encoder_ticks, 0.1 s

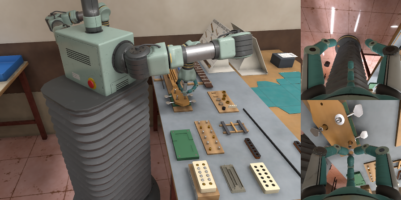R joints 101 47 -118 128 -120 83 -27, 386 -215 79, 0 0 -100, -12 -99 0, 16, tips 0 -15 132, 15 8 133, -14 7 132. L joints 87 74 -76 122 -128 123 -4, 379 373 188, 0 -1 -100, 98 -18 0, 80, tips 0 48 147, 42 -24 146, -41 -24 146. Torso joints 372. Base. Camera -516 -736 709, 64 54 -55, 64 -77 -2
3199,2583,709,3500,681,2992,1742,16,0,-15,132,15,8,133,-14,7,132,3040,2886,1179,3435,597,3448,1999,80,0,48,147,42,-24,146,-41,-24,146,372,0,0,2048

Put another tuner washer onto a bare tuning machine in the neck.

3190,2585,709,3504,674,2984,1745,1,0,-15,131,9,6,130,-9,8,129,3040,2885,1180,3435,597,3448,1999,80,0,48,147,42,-24,146,-42,-24,146,372,0,0,2048
